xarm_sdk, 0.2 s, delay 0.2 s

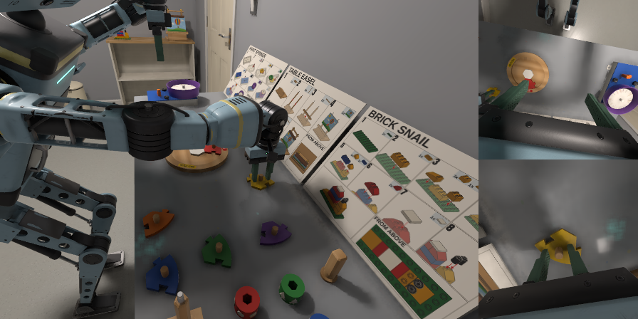R 696 -259 21, 0 -1 -100, -100 -1 0, 35. L 431 86 314, 0 0 -100, 0 100 0, 110. Base. Camera 435 -776 488, 27 77 -58, 96 -29 7
right.set_servo_cartesian([696.1, -259.5, 21.1, -179.8, -0.5, -89.5])
right.set_gripper_position(273)
left.set_servo_cartesian([431.2, 86.1, 314.1, -180.0, 0.0, -179.9])
left.set_gripper_position(850)
base.move(0.0, 0.0, 0.0)

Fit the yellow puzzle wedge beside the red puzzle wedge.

right.set_servo_cartesian([696.1, -259.6, 20.0, -179.8, -0.5, -89.5])
right.set_gripper_position(0)
left.set_servo_cartesian([431.4, 86.0, 314.0, -180.0, 0.0, -179.9])
base.move(0.0, -0.2, 0.0)
